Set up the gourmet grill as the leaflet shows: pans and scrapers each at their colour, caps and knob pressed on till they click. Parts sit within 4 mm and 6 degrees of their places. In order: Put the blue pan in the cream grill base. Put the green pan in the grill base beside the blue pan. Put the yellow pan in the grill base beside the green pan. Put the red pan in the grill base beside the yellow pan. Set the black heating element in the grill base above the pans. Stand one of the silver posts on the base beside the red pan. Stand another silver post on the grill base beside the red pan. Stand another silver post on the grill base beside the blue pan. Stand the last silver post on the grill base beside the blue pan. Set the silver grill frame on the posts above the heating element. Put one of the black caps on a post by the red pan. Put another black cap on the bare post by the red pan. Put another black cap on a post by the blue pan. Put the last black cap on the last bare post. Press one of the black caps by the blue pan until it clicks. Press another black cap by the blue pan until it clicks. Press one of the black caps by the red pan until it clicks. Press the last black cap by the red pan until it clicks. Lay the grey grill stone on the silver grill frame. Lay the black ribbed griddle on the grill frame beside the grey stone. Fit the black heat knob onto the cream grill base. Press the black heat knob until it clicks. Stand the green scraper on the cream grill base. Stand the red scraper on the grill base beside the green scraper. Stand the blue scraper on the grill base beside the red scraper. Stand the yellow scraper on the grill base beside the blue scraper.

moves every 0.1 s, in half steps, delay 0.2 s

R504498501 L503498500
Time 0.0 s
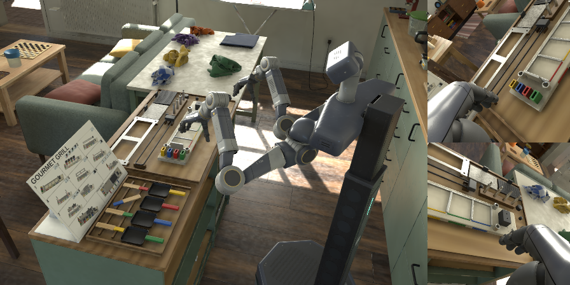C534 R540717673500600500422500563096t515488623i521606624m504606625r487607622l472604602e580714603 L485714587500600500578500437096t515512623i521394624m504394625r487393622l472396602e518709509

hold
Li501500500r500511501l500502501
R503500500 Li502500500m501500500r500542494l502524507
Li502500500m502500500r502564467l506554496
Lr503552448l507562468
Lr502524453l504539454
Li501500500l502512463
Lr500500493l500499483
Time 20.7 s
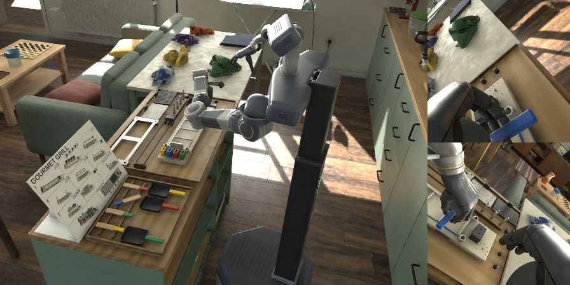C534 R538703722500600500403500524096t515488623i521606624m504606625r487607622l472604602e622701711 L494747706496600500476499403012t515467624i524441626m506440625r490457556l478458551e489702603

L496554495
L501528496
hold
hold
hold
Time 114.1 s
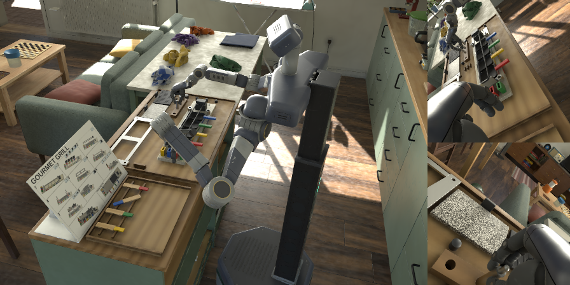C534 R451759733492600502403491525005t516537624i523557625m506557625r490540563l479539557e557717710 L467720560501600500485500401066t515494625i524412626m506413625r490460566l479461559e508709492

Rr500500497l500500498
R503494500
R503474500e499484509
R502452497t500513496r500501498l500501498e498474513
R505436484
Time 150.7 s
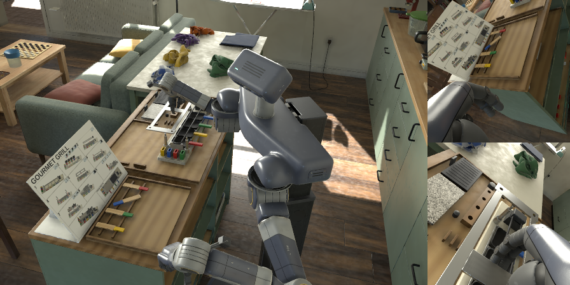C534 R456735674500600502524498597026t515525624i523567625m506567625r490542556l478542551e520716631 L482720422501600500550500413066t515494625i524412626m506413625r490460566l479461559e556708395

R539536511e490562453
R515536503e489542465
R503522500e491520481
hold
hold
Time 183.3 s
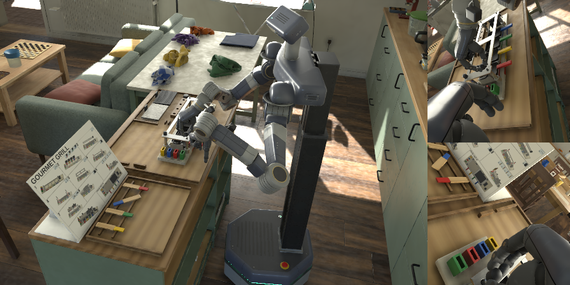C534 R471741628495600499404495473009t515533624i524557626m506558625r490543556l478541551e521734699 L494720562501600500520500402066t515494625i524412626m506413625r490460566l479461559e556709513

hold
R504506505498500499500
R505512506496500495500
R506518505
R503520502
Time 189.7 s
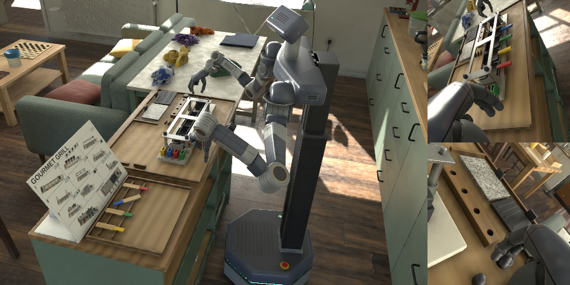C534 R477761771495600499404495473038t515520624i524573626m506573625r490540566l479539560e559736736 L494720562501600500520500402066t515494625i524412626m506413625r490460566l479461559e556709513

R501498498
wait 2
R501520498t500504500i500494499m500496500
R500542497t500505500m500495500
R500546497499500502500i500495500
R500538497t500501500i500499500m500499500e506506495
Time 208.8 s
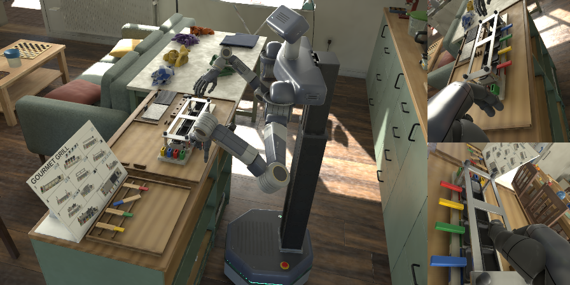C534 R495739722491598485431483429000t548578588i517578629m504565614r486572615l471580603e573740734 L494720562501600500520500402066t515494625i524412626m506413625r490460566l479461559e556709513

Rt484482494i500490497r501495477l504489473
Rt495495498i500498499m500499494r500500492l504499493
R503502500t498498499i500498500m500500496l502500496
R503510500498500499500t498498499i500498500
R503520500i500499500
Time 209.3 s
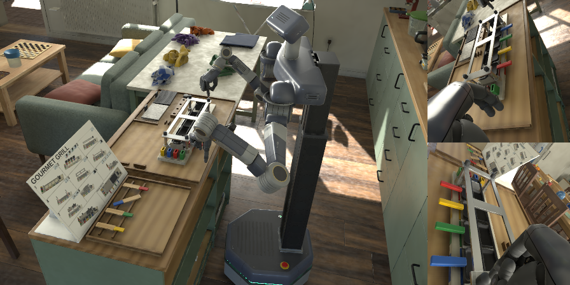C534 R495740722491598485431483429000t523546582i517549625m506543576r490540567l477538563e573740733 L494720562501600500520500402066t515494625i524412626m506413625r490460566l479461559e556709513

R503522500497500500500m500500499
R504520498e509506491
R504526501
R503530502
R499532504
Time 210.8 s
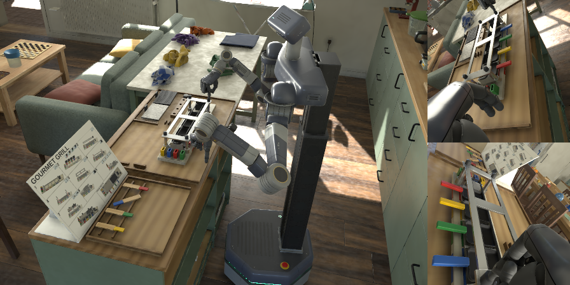C534 R495743722490598483432480430000t521544580i518546624m506544574r490540567l478538560e574741731 L494720562500600500520500402066t515494625i524412626m506413625r490460566l479461559e556709513

hold
R499514504i499505502
R495494506
R476480510i499505502
R452472512i500502501
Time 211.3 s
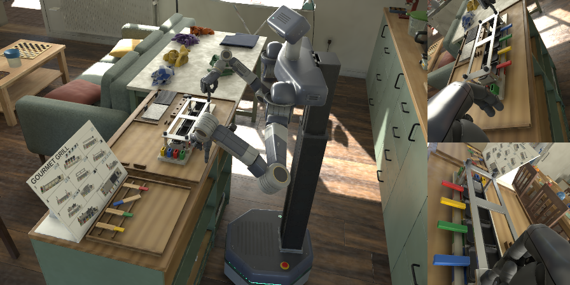C534 R495742722492598483431482429000t521544580i517548625m506544574r490540567l478538560e573740733 L494720562501600500520500402066t515494625i524412626m506413625r490460566l479461559e556709513

R428480517i500499500
R413494521i500497499e440458535
R415504522e444460526
R427508519e451470514
R457516511e473488503
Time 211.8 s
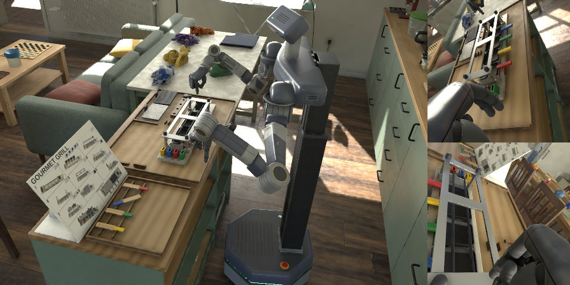C534 R475739727493598483431483429000t521544580i517548625m506544574r490540567l478538560e559730742 L494720562501600500520500402066t515494625i524412626m506413625r490460566l479461559e556709513

R488526503
R503526500
R506526499i500499500
R506534499
R504540501
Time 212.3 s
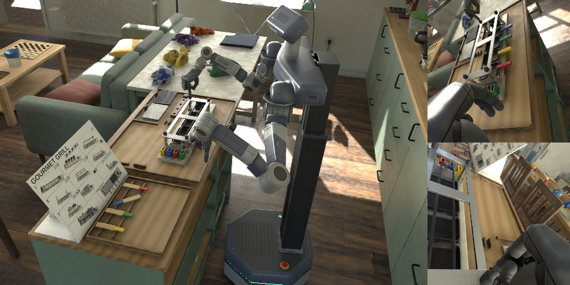C534 R469742728491598483431481430000t521544580i517548624m506544574r490540567l478538560e556730742 L494720562500600500520500402066t515494625i524412626m506413625r490460566l479461559e556708513

R503542502i500501500
R501542506
R500542507
R500544507
Ri499505502
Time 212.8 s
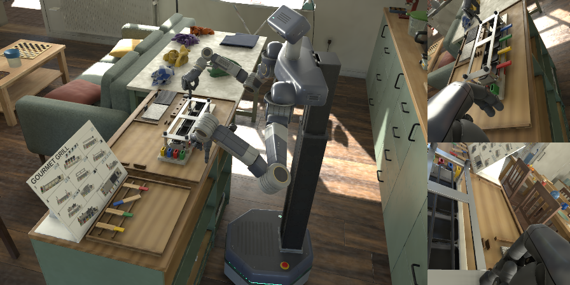C534 R469743728489598483432480430000t521543580i518545624m506544574r490540567l478538560e556730741 L494720561500600500520500402066t515494625i524412626m506413625r490460566l479461559e556709513

R504544505
R505546504i499506502
R506548502i499503501
Ri499504501
hold
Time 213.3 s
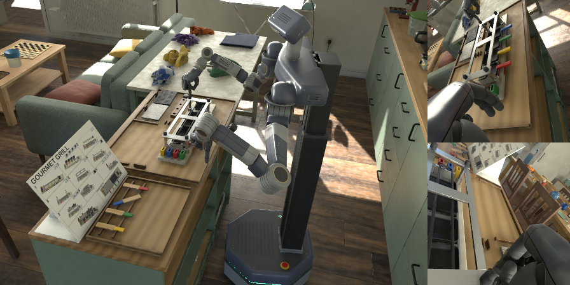C534 R469743728489598482432480430000t521544580i517547624m506544574r490540567l478538560e556730741 L495720562500600500520500402066t515494625i524412626m506413625r490460566l479461559e556709513

Ri499504501
hold
R503544502
R502528504
R499506502
R497486490i499505502
R495468472
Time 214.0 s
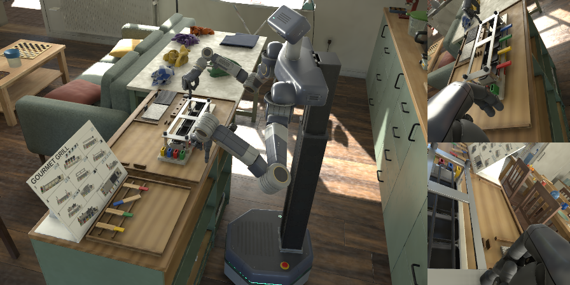C534 R469742728491598483432481430000t521544580i517548624m506544574r490540567l478538560e556730742 L494720562500600500520500402066t515494625i524412626m506413625r490460566l479461559e556709513

R491468441i500501500e486494499
R484484412i500497499e483502490
R480496402e476508482
R475498401i500498499e471508479
R476498404i500499500e468506479
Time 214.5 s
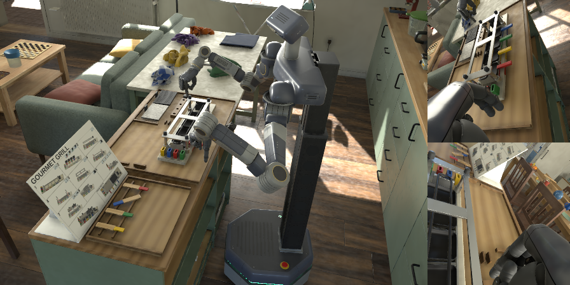C534 R465737714492598484431483429000t521544580i517549625m506544574r490540567l478538560e551730740 L494720562500600500520500402066t515494625i524412626m506413625r490460566l479461559e556708513

R477498405e465504480
R479498403e462500480
R479498403
R479498403
R477498405
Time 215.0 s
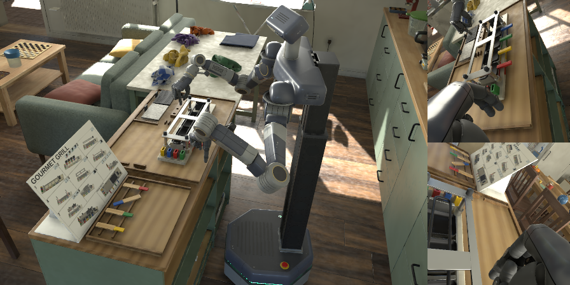C534 R458737687492598484431483429000t521544580i517548625m506544574r490540567l478538560e540730734 L494720562501600500520500402066t515494625i524412626m506413625r490460566l479461559e556708513

R477498405
R477498405e451486469
R479498403e450482466
R477496405e449482461
R478498408e451482455
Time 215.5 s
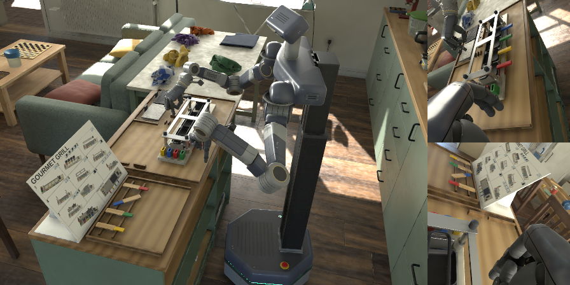C534 R452737659493598484431483429000t521544580i517548625m506544574r490540567l478538560e526726726 L494720562501600500520500402066t515494625i524412626m506413625r490460566l479461559e556709513

R482500416e458484455
R487508439e475494467
R493518465
R499514487
R503504500
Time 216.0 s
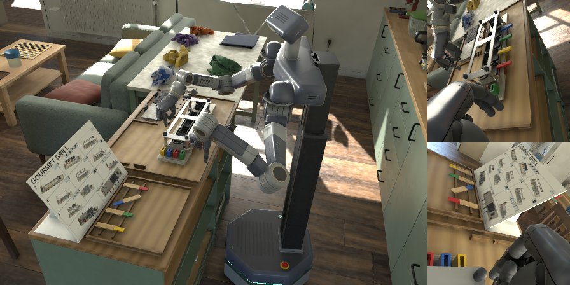C534 R446737638493598484431483429000t521544580i517548625m506544574r490540567l478538560e517723717 L494720562501600500520500402066t515494625i524412626m506413625r490460566l479461559e556709513

hold
hold
hold
R502500501
R502506501
R502516504500500503500
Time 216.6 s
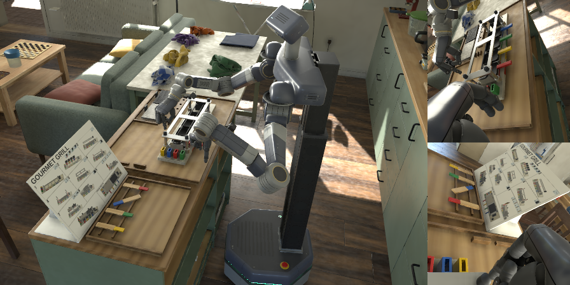C534 R446739637492598484431483429000t521544580i517548625m506544574r490540567l478538560e517724715 L494720562501600500520500402066t515494625i524412626m506413625r490460566l479461559e556709513

R504522505
R505522504
R506524502
R506534502
R505542504
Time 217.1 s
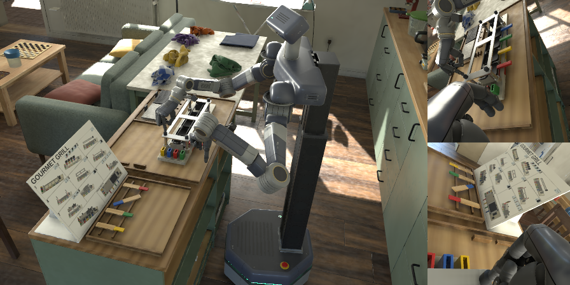C534 R446742636490598483432480430000t521544580i517547624m506544574r490540567l478538560e519726715 L494720562500600500520500402066t515494625i524412626m506413625r490460566l479461559e556709513

R505548504
R505552504
R503554507
R501554508i500501500
R499554509
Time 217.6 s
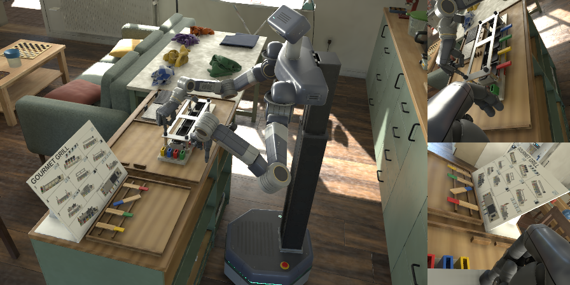C534 R446742637488597481432478430000t521544580i517547624m506544574r490540567l478538560e520727715 L495720562500600500520500402066t515494625i524412626m506413625r490460566l479461559e556709513

Ri500501500
R503556507i500499500
R505558506i500502501
R506560505i500501501
R506560505i499503501
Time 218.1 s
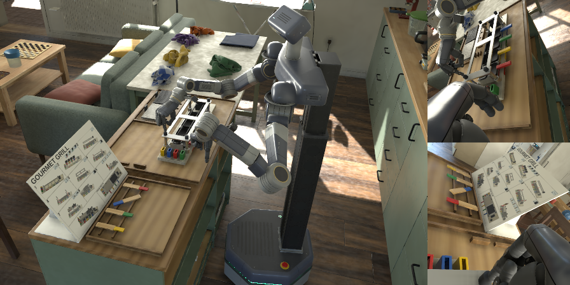C534 R446742637488597480432477430000t521544580i518546624m506544574r490540567l478538560e520727715 L495720562500600500520500402066t515494625i524412626m506413625r490460566l479461559e556709513

R505560504509500491500i499503501
Ri499502501
hold
Ri500501500
R502550504
R500532503i500499500
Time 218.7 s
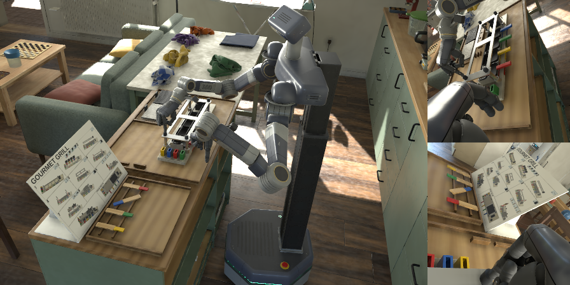C534 R446742637487597480432477430000t521544580i517549625m506544574r490540567l478538560e521728715 L495720562500600500520500402066t515494625i524412626m506413625r490460566l479461559e556709513

R500510503e487486501
R502484501i500498500e483478503
R525470496e494486505
R565474485i500499500e513508507
R590492481i500501500e527524507
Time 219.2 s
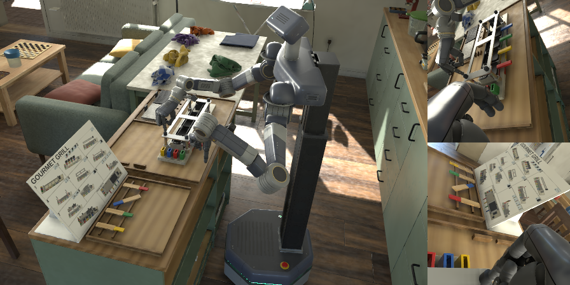C534 R446740637491598484431482430000t521544580i517548624m506544574r490540567l478538560e518725716 L493720562501600500520500402066t515494625i524412626m506413625r490460566l479461559e556709513

R597502479e531530505
R583508481
R562512486
R540518492
R521524498
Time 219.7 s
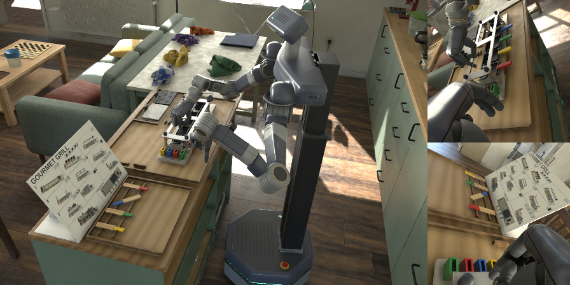C534 R467739632491598484431482430000t521544580i517547624m506544574r490540567l478538560e525731717 L494720562500600500520500402066t515494625i524412626m506413625r490460566l479461559e556709513

R509524501
R506526502i499503501
R504534501
R503542502
R502546504i499504502
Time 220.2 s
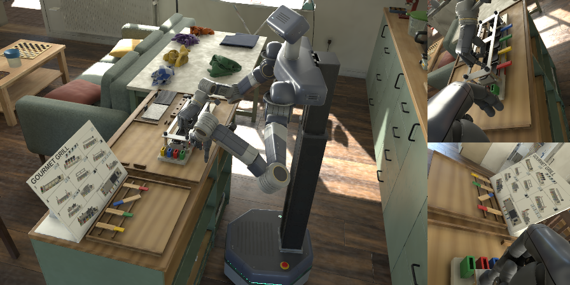C534 R473742630489598483432480430000t521544580i517547624m506544574r490540567l478538560e530735717 L494720562500600500520500402066t515494625i524412626m506413625r490460566l479461559e556709513

R499546504
R498548506i500502501
R494548508
Ri500501500
hold
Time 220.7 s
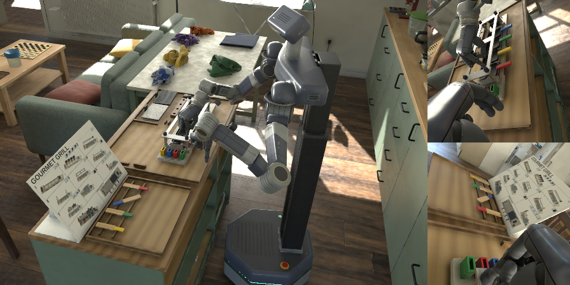C534 R472743630488597481432478430000t521544580i517548625m506544574r490540567l478538560e531736717 L495720562500600500520500402066t515494625i524412626m506413625r490460566l479461559e556709513

R500548503i499502501
R503550502i499503501
R503550502i499505502
Ri499503501
Ri499503501
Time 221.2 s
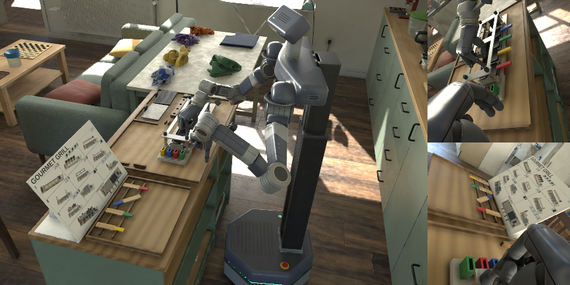C534 R473743630488597480432478430000t521544580i517546624m506544574r490540567l478538560e531736717 L495720562500600500520500402066t515494625i524412626m506413625r490460566l479461559e556709513

hold
hold
R499530502
R496508502
R494488501i500499500e474476501
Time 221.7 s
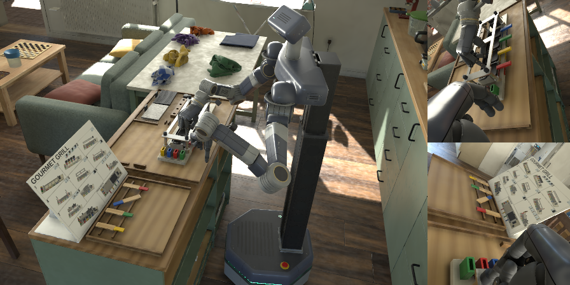C534 R473742630488597481432478430000t521544580i517549625m506544574r490540567l478538560e531736717 L495720562500600500520500402066t515494625i524412626m506413625r490460566l479461559e556709513

R499470502e473474503
R504472501e482482502
hold
hold
hold
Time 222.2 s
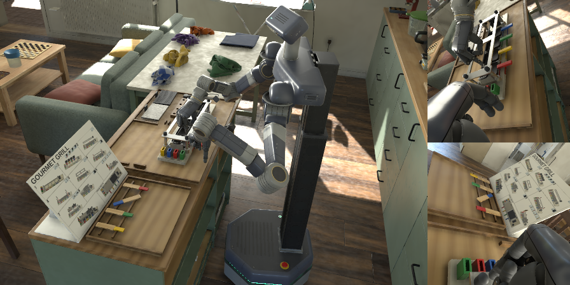C534 R472738630491598484431482429000t521544580i517547624m506544574r490540567l478538560e526732717 L494720562501600500520500402066t515494625i524412626m506413625r490460566l479461559e556709513

Ri500501500
hold
R502498504
R501500506i500502501
Ri500502501
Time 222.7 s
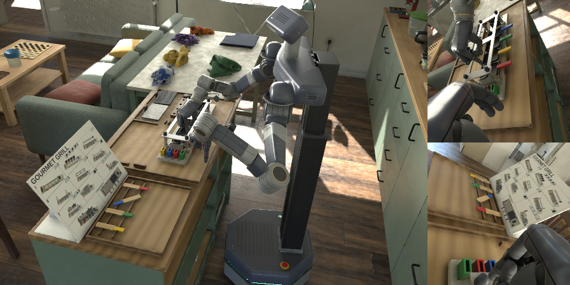C534 R472738630491598484431483429000t521544580i518546624m506544574r490540567l478538560e526732717 L494720562501600500520500402066t515494625i524412626m506413625r490460566l479461559e556709513

hold
hold
Rt500501502i499504501m500500501
Rt499498518i499518504m499501512
Rt497481538i501538504m499512533
Rt495458541i505550500m499541547
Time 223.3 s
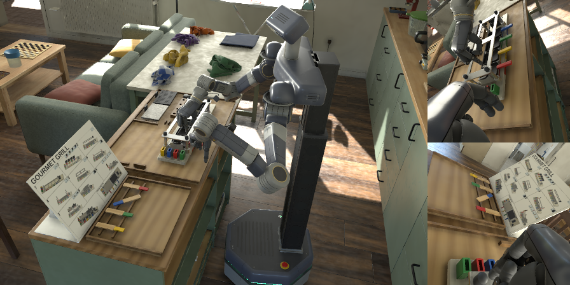C534 R472738631491598484431483429000t521544582i517549625m506543575r490540567l478538560e526732717 L494720562501600500520500402066t515494625i524412626m506413625r490460566l479461559e556709513

Rt495448525i505542496m501555537l501501500
Rt497462507i505526495m501548518
Rt499480498m501529503
Ri502507498
hold
